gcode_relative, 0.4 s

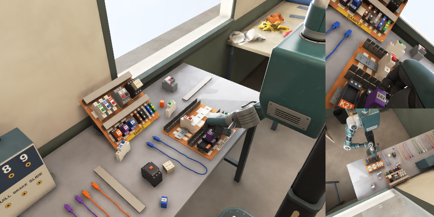R 314 -44 64, 17 1 -99, 99 -4 17, 11, tips 13 30 124, 15 67 126, 6 45 63, -10 43 56, -22 42 51. Base. Camera -51 660 883, 51 -56 -65, -75 -66 -3

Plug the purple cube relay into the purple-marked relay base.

G91 G1 X0.3 Y0.2 Z-3.5 A-0.1 B-0.4 C0.0 S0.0
